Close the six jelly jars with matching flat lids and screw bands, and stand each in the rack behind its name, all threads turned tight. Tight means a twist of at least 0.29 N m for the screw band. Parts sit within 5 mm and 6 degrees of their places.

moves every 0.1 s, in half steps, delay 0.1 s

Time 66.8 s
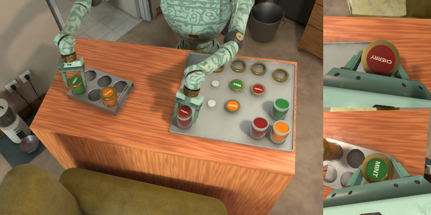C557 R371810484503591458400500494074e393754576 L498815435477587456411500545078e556780515

L501498503
hold
L501498503498500499478
hold
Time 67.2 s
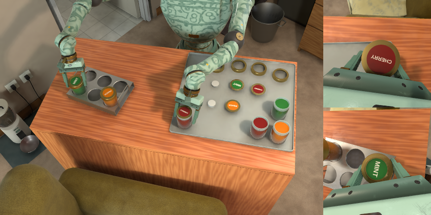C557 R371810484502591458400500494074e393755576 L498815435477587456411500545078e556780515

L502498501500500500500
hold
L502496501
L502486501
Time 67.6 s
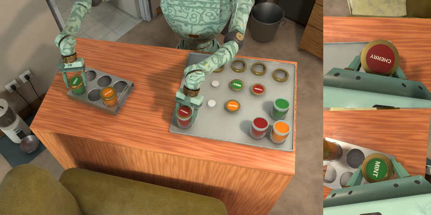C557 R371810484503591458400500494074e393755576 L497815436477587456411500545067e556780515

L502472501
L499460502
L501456503
L501470503
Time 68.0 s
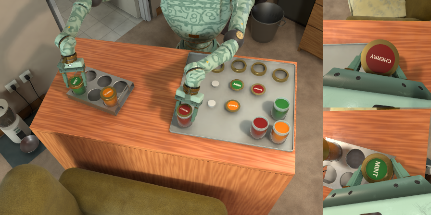C557 R371810483502591458400500494074e393755576 L498810435478587456411500545067e556778515

hold
hold
R501500503500500500510
R501496503500500500509 L499494506
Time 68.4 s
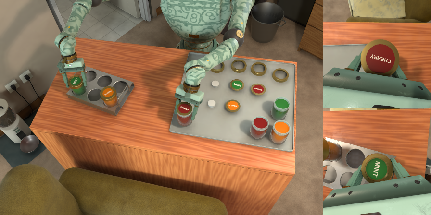C557 R371810483502591458400500494075e393755576 L498808435477587456411500545067e555776515

R501482503 L495492517499502502500
R499462502 L490494533499504502500
R501438503 L482494555500506500500
R507422505498496499500 L474494578500510500500
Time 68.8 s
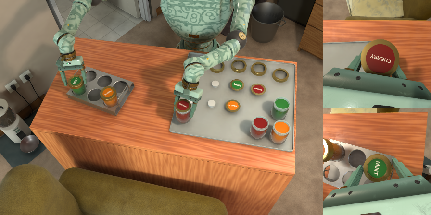C557 R371805483503591458400500494083e394753575 L496808440476587456412500547067e558779514

R530426516496478500500 L464492602499512502500
R560442527494456499503 L459492617499514502500
R588480539492436499500 L456494625500516500500
R610516549491422496504 L454496628502516501500
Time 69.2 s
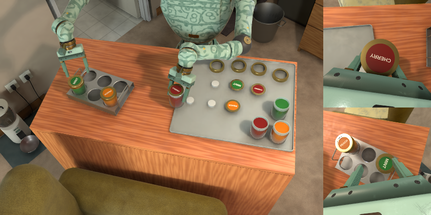C557 R380791487512589456404500472086e393747580 L488807463472586458417500555067e565786514

R618532554487418490500 L454496628502516501500
R618532554485424485500e477530538 L455496627500516500500
R620532555479434478500e476536535 L457498623500514500500
R621530553475444467504e478546536 L459504617502514501500
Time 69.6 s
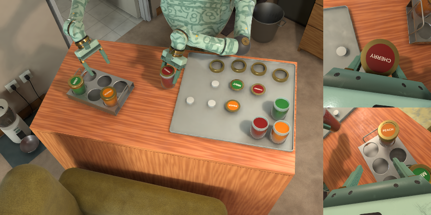C557 R405797498543583463435500424087e387752590 L479808490467586461424500565067e564788515

R619528553476454456500e481552533 L464514600502512501500
R619526553474462449500 L471522581500510500500
R617522552475470443500 L482526555
R607518550478478440503 L491528531500504500500
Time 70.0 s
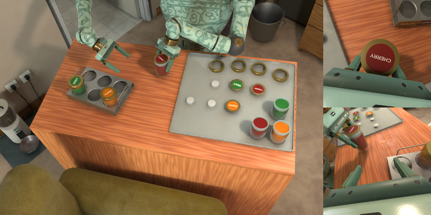C557 R431804509577556469463499407091e382762598 L472813510465586464429500570067e558789516

R587514541484484447500 L497522512
R567512532486490457500 L500514504
R547508523490494467500 L501506503
R530504516494496478500 L500502500500500500519
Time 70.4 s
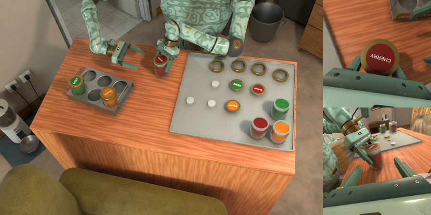C557 R448807517594522473473499404094e382773600 L471818512464587465430500571067e557793517

R516500509499498488500
R507500505500500496500
hold
hold
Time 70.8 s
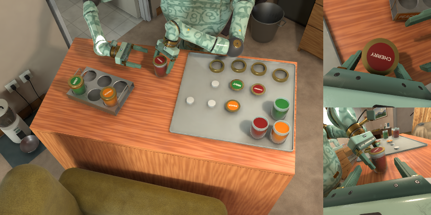C557 R451807518596514474474500404094e382776600 L471818512464587465430500571086e557793517

R500500500
hold
L501500503
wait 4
R500500500 L501500498
hold
hold
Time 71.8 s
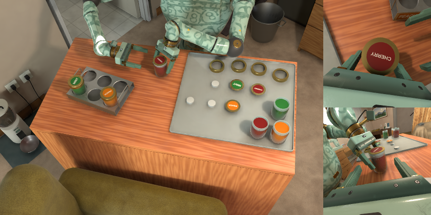C557 R451807518596514474474500404094e382776600 L471818512464587465430500571086e557793517

hold
L501480503
L501458503
L500432500502498501500
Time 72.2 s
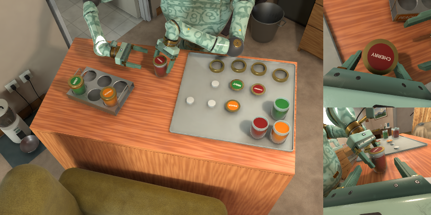C557 R451807518596514474474500404094e382776600 L471815512464587465430500571086e557792517

L506416501504492502500
L527424503516466507500
L551448503528438515500
L565478502536420518500
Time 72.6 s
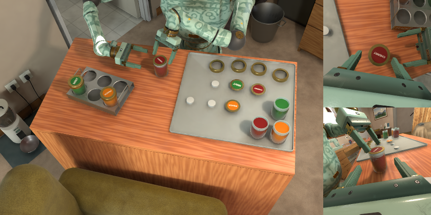C557 R451807518596514474474500404094e382776600 L475800512467588466419491557086e557779514

L572504506538408517500
L574518506538404517500
R502500501 L574522506537404516503
R514504498 L574522506536402514500
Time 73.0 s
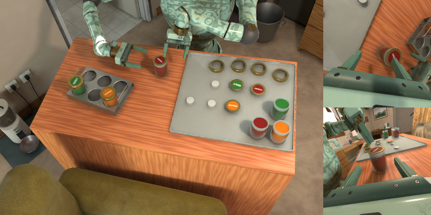C557 R451807518596514474474500404094e382776600 L490801513476592471405471488086e570768512

R526508496 L574522506534402513500
R529510493 L574522506530402511500e558476506
R532510492 L574522506528402510500
R529510493 L574522506527400508500
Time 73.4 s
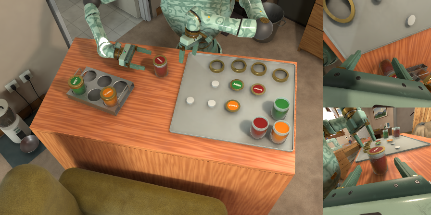C557 R456809517596514474474500403094e383777597 L506805514484596478443473422089e583761512

R525510493 L574520506526398505500
R515506496 L572520506523400503500
L572520506521400503503
R501498503 L573520508519398502500
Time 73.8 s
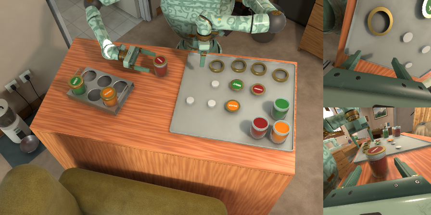C557 R461811515596514474474500403094e384779594 L522810515493599487516489402089e596756516

L571518507518400499500
L565516507516410498500
L552514506512424497500
L538510504509446495500
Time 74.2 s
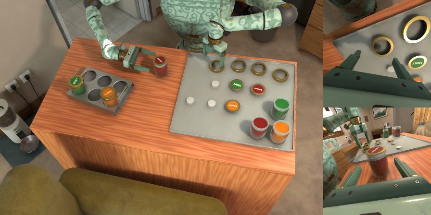C557 R461811516596514474474500404094e384779594 L537814517498600497577499436092e608752521

L525506502506466496500e515506506
L513502501503482499500e507506503
hold
hold
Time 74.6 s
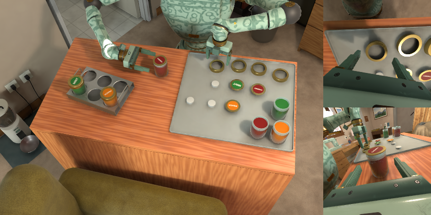C557 R461811516596514474474500404094e384779594 L541815517500600500590500455092e612752523

hold
L499510502
L497520503
L497530503
L497536503
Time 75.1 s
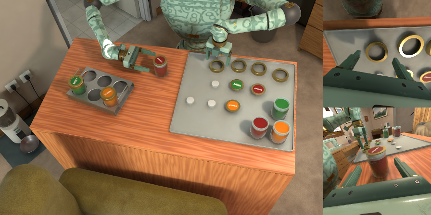C557 R461811516596514474474500404094e384779594 L541817517500600500589500455092e611753522

L497532501
L499524502
R500498500 L501514503
L501506503500500500472
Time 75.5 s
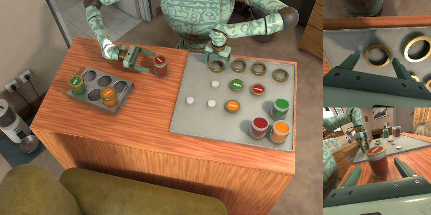C557 R461811516596514474474500404094e384779594 L540824518500600500589500455092e610757521

hold
L500500500
hold
R503502499 L500496500
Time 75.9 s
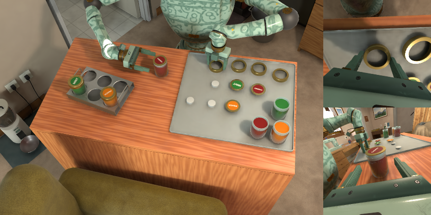C557 R461811516596514474474500404094e384779594 L540825518500600500589500455074e610757521

R515508496e504498486 L498480499
R528516491500500500496 L493462501500496500500
R541520487 L470444500500484500500
R548520486500500500496 L442434498500468500500
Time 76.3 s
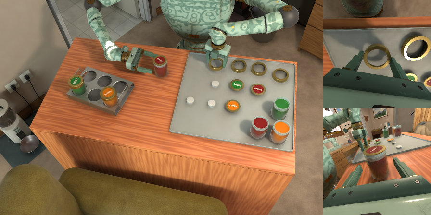C557 R465813514596514474474500403090e384779591 L539820518500600500591500458074e610755521

R540516489 L416436498500452500500
R527510492 L396446498500442500500
R515504496 L383456497500436500500
R505502498499500502469 L379462497501432503500
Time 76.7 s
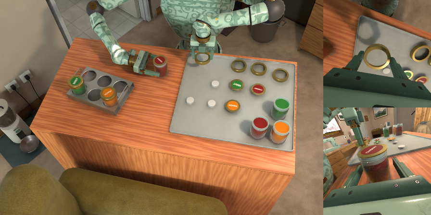C557 R473817512596514474474500403086e387783586 L519807517501600500600499494074e592741519

R502500501 L377464496501430503500
L375468495499430502500
L379472497499430502500
R501498503500500500500 L385474497499434502500
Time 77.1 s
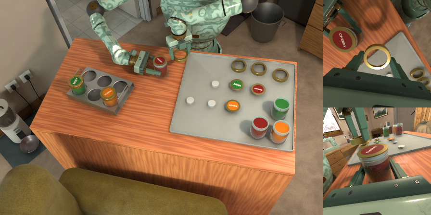C557 R473817511596514474474500403067e387783585 L492799515501600501589499546074e565731523

L401480496499444502500
L418490497499454502500
L444500499499466502500
L468508499498480499500e466522507
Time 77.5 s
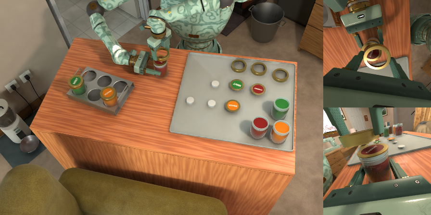C557 R473817511596514474474500404067e387783585 L472796515500600501564500577074e543731531

L487506499
L498502499499498502500
hold
hold
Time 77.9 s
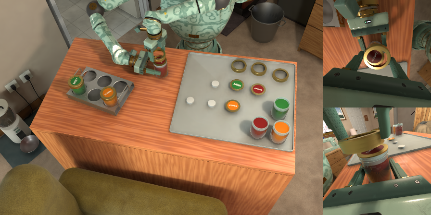C557 R473817511596514474474500403067e387783585 L469797514500600500559500581074e538734532

L507508490
L513516481
L511520485
L505522493
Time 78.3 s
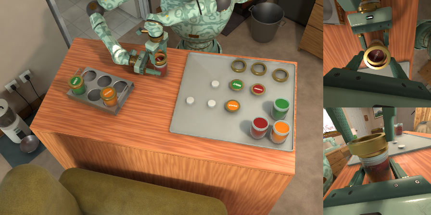C557 R473817512596514474474500403067e387783585 L471799512500600500559500581074e539735530

L503522499
L502518501500504500500
L502510501500526500500
L502504501500554500500
